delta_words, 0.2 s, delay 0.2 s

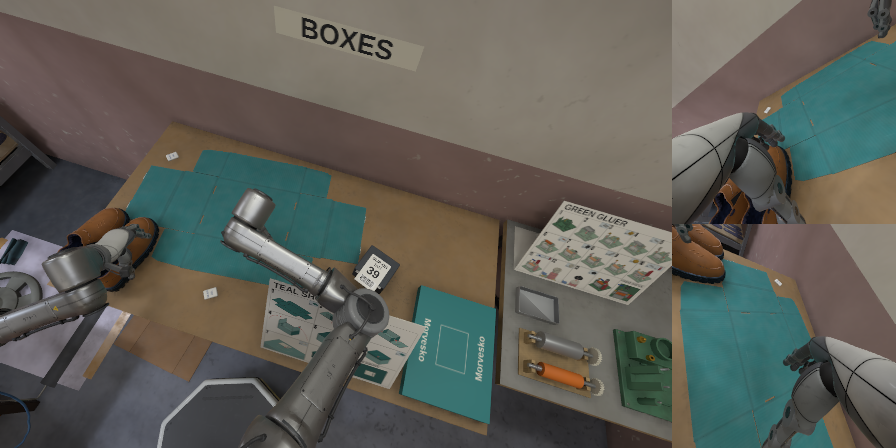R -148 848 408, 22 97 -14, -43 22 87, 104, tips 9 -10 133, 25 112 135, 7 113 135, -11 113 131. L -486 870 318, 0 100 0, 4 0 -100, 104, tips 9 10 133, 25 -112 135, 6 -113 135, -11 -113 131. Base. Camera 1062, 8 89 45, 100 -9 0

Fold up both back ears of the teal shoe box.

R right 51 up 7 away 37 tipnear 4 cw 4 tipright 5t500500500r500500500 L right 0
